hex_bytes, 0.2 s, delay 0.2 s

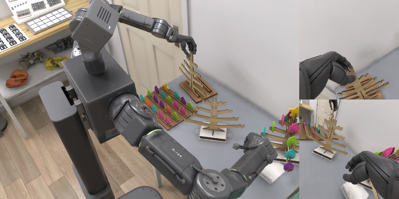R 244 997 731, -22 95 20, 38 -10 92, 14, tips 12 28 104, 18 55 105, 4 55 105, -10 61 102, -23 63 92. L 88 889 1232, 27 92 -28, -86 10 -51, 16, tips 12 -25 104, 18 -54 105, 3 -53 105, -10 -54 102, -23 -56 92. Base. Camera 1139, -9 69 72, 99 13 0

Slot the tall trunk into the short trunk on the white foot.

800800800800800800D24800800800800800800800800800800800800800800800800800800800800800FEC8007ED80080080C802800800800800800800800800800800800800
